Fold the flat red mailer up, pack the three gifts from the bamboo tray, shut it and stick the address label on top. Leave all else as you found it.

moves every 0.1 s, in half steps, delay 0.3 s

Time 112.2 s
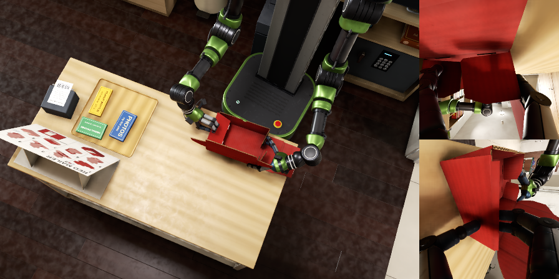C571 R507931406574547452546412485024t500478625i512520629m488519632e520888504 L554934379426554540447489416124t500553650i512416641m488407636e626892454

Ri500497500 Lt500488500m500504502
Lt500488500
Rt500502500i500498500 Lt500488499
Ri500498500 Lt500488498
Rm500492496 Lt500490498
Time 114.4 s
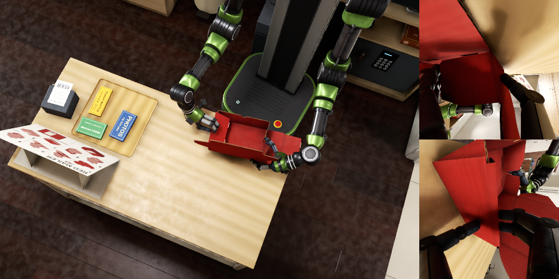C571 R508931406575546452545412486026t500478624i512521631m488520632e519878503 L554934380427554541446490416097t500529649i512416641m488412639e626881452

R502502501e493452487 Le494452479
Re492462488 L500498503e495462483
Rt500502500 L500498503e497472487
Ri500500499
hold
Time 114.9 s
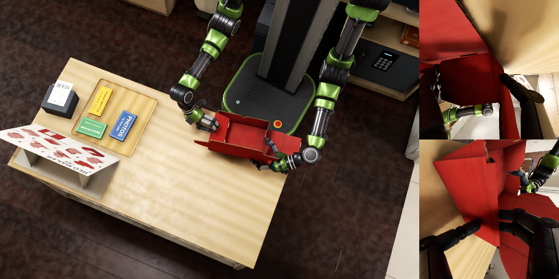C571 R508931406575546452545412486025t500478625i512521631m488520632e518867501 L554934379427554541446490416097t500528649i512416641m488412639e625870448

R502502501501500498500
Rm500487495
hold
hold
Ri500499500m500487494 L509498492t500489497i500508505m500515508
L524498483i500511506m500519508
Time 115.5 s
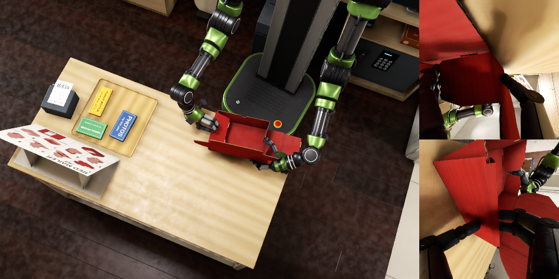C571 R508931406574546452545412486025t500478625i512522630m488520632e518864501 L554934379427554541446490416097t500528649i512416641m488412639e624867446

L553496476i500511505m500518506
Rt500502500 L579494476t500489496i500502500m500504501
L595488485500498503500t500480492i500507502m500503502
Rm500486494 L598482497503492505500t500478490i500511503m500511504
Rt500502500 L581474514508480512500t500517502i500514502m500513502
L557468531515468517500t500538504i500528500m500527499
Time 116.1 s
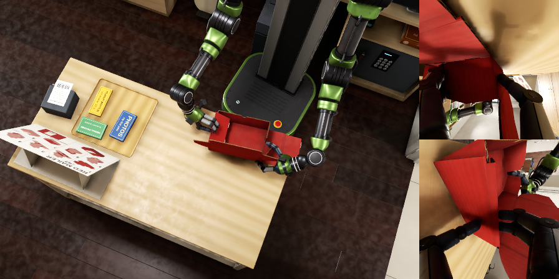C571 R508931406575546452545412486025t500478625i512521631m488520632e518864501 L558934377427555540446490416079t500523647i512424645m488428646e626866444

L537462543518458522500t500538505m500521498
L524460550518452525500m500514498
L517460552520450526500
Rt500503500 L509460556520454526500
L487462557524472527500
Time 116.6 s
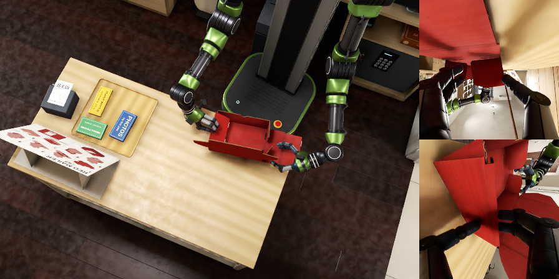C571 R508931406574546452545412486025t500478625i512521630m488520632e518864501 L574929378417546532460491409069t500537646i512451647m488452647e631869455

L462466559530490527500
Ri500500501 L431480552530502520500
Rt500503499 L416494543527506511500
L432502527519504505500
hold
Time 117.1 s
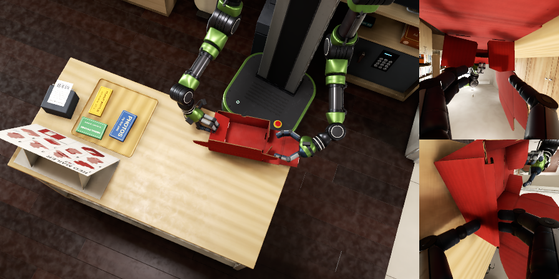C571 R508931406574546452545412486025t500478626i512521630m488519632e518864500 L574921389405528515485501401071t500544646i512456646m488456647e632871477

hold
Rt500503499
hold
Rt500503498i500500499
hold
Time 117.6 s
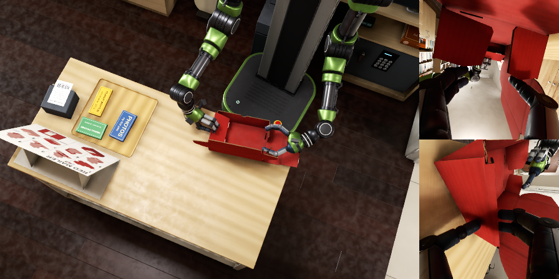C571 R508931406574546452545412486025t500478625i512521631m488520632e518864500 L563920394404521520482513402071t500544646i512456646m488456647e632871478

L509500502502494501500
L517502501505488504500
L517506501
L510510500
L502514501
L496516502
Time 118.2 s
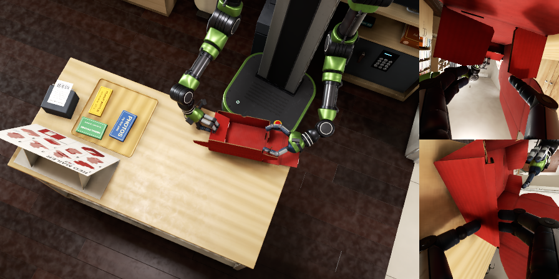C571 R508931406575546452545412486025t500479625i512522631m488520632e518864500 L564921394403519517485514402071t500544646i512456646m488456647e632871479

L493518502
Rt500502500m500486493 L492516504
L493512502
Rm500485493
L499504502501500498500t500501500
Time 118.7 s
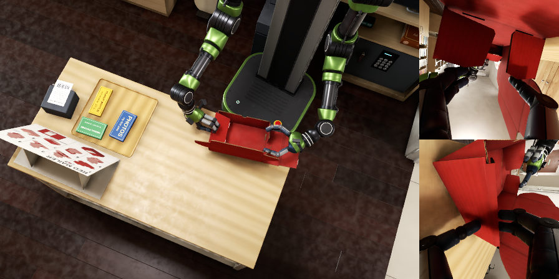C571 R508931406575546452545412486025t500479624i512522631m488520632e518864500 L565924394403518516487514402071t500544646i512456646m488456647e632871479

hold
Rm500485492
Ri500499500 Lt500502500
Lt500496500i500505501m500504500
L496506502t500489500i500512500m500512500
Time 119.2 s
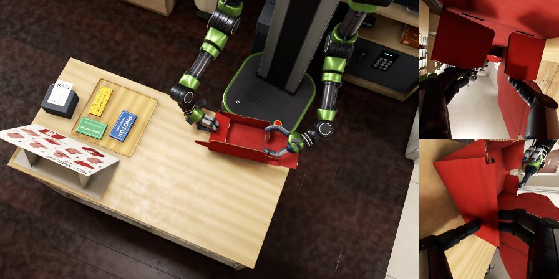C571 R508931406575546452545412486025t500479625i512522631m488520632e518864500 L564924394403519515487514402070t500544646i512456646m488456647e632871478

L496508502t500499500i500501500m500501500
L493510502t500492499i500506500m500506500
L496510502t500483496i500513498m500513498
L495510503t500474493i500522496m500521496
Rt500502500m500485492 L495510503t500476493i500522496m500520496
L495508503t500488497i500513498m500512498
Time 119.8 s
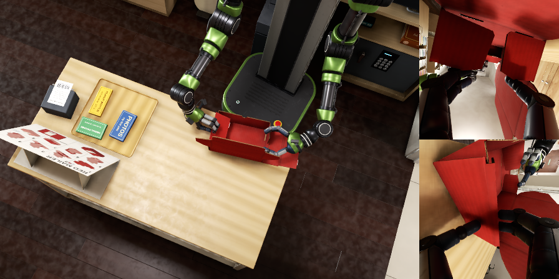C571 R508931406575546452545412486025t500479625i512522631m488520632e518864500 L563925394403519515487514402058t500537645i512462646m488462647e632871478

L496506502t500503503i500501501m500500501
Rt500502500 Lt500511505i500495502m500494502
L499506502t500513504i500494501m500491502
Lt500513503i500494501m500492502
Rm500486493 Lt500513503i500493501m500494501
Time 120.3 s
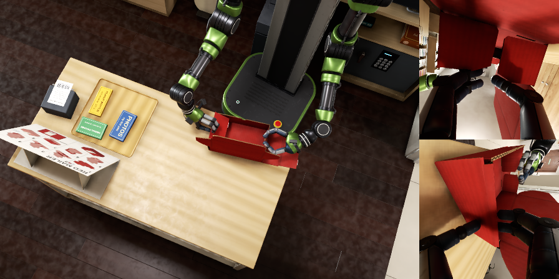C571 R507931406574546452545412486024t500478625i512521631m488519631e518864500 L562926394403519516487515402015t500514641i512480644m488482644e632871477

Rt500502500 Lt500513503m500495501
Lt500513503i500494501
hold
Rm500487494 Lt500512503i500495501m500498500
Ri500501500 Lt500512503
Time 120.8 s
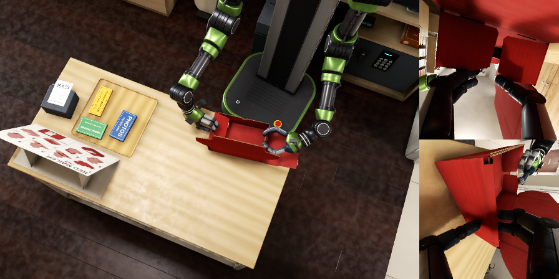C571 R507931406574546452545412486025t500478625i512521631m488519631e517864500 L562926395403519515487515402028t500519642i512475645m488472646e632871477

R503504500500490497500
R503504497501476496500t500502500m500488494 L498510499503500500500t500512503
R501504493501462493500 L497510500506500499500
R500506490501454493500 Lm500499500
R500506490501458493500m500489495 L496512499508502499500
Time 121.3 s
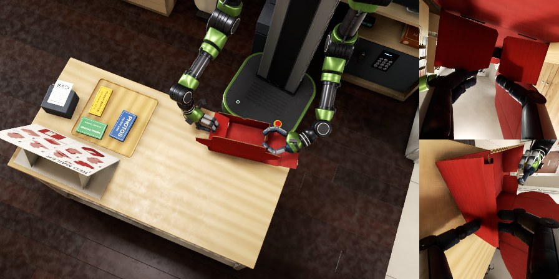C571 R507931406576546453546412487025t500478625i512522631m488518631e517864500 L562926395403519515487515402031t500520643i512473646m488470646e632871477

R502508491499472494500t500501500 L496512499511502499500
R504508493 Lt500511502i500497500
R505510497m500490496 L498510499508500499500
R505508497502500501500t500499500 L500510500
R505508497502500501500i500499500m500490497
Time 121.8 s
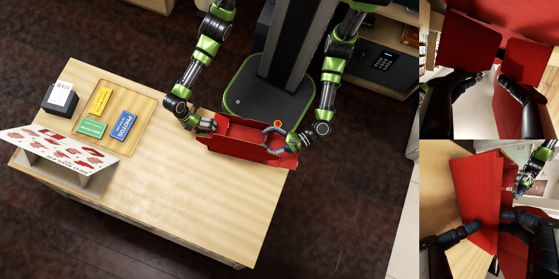C571 R508931405586543473544410498024t500479625i512522631m488518630e509855486 L562926395403518517487519403035t500523644i512471646m488469646e632871477

hold
Rt500499501
Rt500499501m500491498
Rt500498501
R504506498i500498499
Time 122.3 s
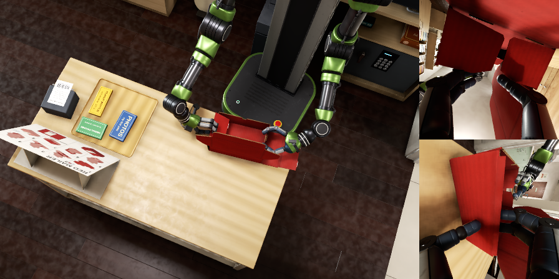C571 R508931405587543474544410499024t500479624i512523631m488518630e508854485 L561926395403518517487521403036t500523644i512469646m488469646e632871477

R506500499503502505500t500498501m500491498 L501510498501500498500
R507488504506504518500t500499502m500492499 L501512498498500499500
R510480503508506522500 L501512498497500500500
R513478503506504521500
R513482500i500501500m500496499
R513490500t500503499m500498499
R510500498m500499499
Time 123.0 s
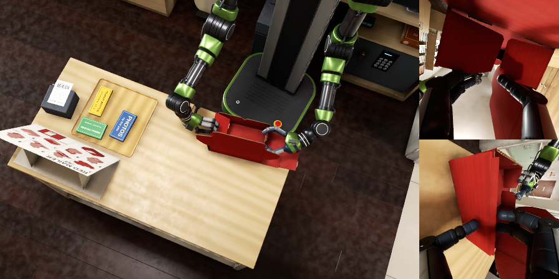C571 R508930405582550474551414496025t500476626i512521630m488515631e512857489 L561926395403518516487520403037t500523644i512469646m488469646e632871477

R507510498t500504498m500500499
R504516498m500501500
R503520500m500501500
R503518500t500501499m500501500
hold
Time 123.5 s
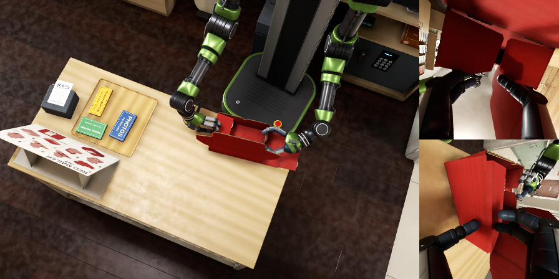C571 R510928405580554474554416495025t500477626i512522630m488515631e515859491 L561926395403518517487519403037t500523644i512469646m488469646e632871477

Rm500499500
Rt500499501m500499500
Ri500499501
Rt500498502
Rm500498501
R506506499502502510500t500498502
R507508498507504523500
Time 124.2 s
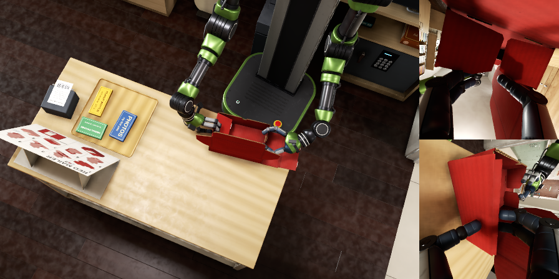C571 R510931405580554474554416495025t500480624i512523631m488520631e514859490 L561926395403518517487519403037t500523644i512469646m488469646e632871477

R510512498511504537500t500498501i500498500
R510514498512504546500
R510514498514504550500i500498499m500497499
R510514498514506550500
R507516498514506550500
R505518497514506550500t500501500
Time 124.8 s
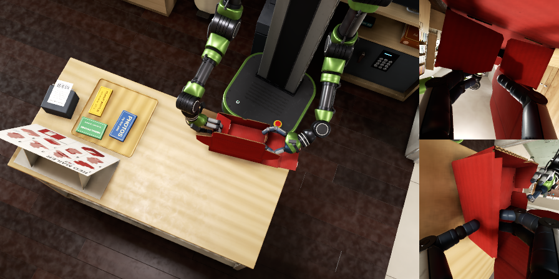C571 R510932405571566475566426490027t500477626i512522631m488520633e519861493 L561926395403518517487519403037t500523644i512469646m488469646e632871477

R504516498510504542500
R503510497t500501499
R501506498
Rt500501499
hold
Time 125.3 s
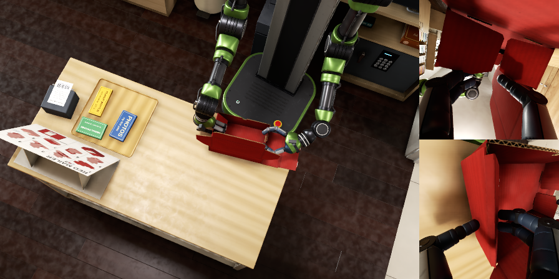C571 R511936405545587480586452482026t500477626i512521630m488519632e526863494 L562926395403518517487519403037t500523644i512469646m488469646e632871477

Rt500501500
Rt500499502i500499500m500497498
R501506498502500504500t500495505i500495500m500498499
R500516497502500510500
R497518497503502513500t500497503i500501500m500499500
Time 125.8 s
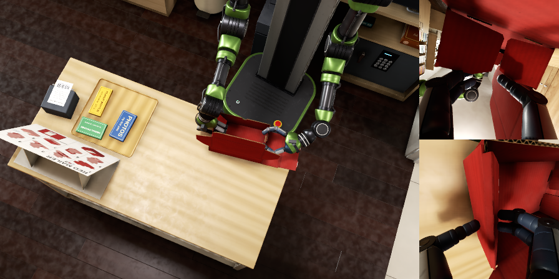C571 R511936405540590480588457481025t500478625i512521630m488519632e527863494 L562926395403518517487519403037t500523644i512469646m488469646e632871477

R494516498503502513500t500507498i500498499m500496498
R492510501502502510500t500513494i500493496m500491496
R492506501502500507500t500515491i500489494m500488494
R492502501501500506500t500510494i500491495
Rt500509496i500490496m500488495
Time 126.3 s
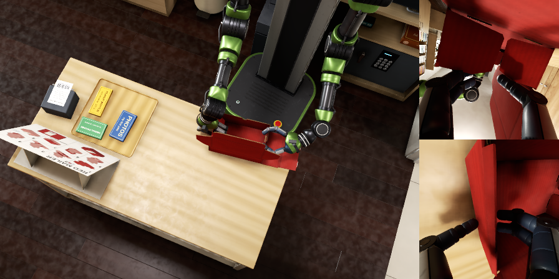C571 R510939405534592481590462480025t500477628i512519630m488517630e527863493 L562926395403518517487519403037t500523644i512469646m488469646e632871477

R496498502500500503500t500508498
R497498500502502504500m500488495
R497500500502502510500t500508497i500490496m500488495
R497506500505502517500t500509496m500487494
R497512500507502526500i500490496
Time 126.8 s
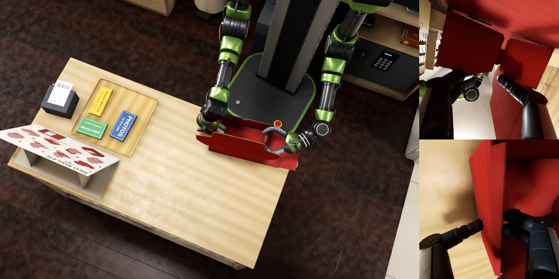C571 R509939405531593482592466480013t500484625i512514629m488513629e528863493 L562926395403518517487519403037t500523644i512469646m488469646e632871477

R499516502511504534500t500509496i500490496
R500518500511504540500
R502518501511506543500
R502516501511504537500
R503514500507504529500t500508498i500495499m500491498
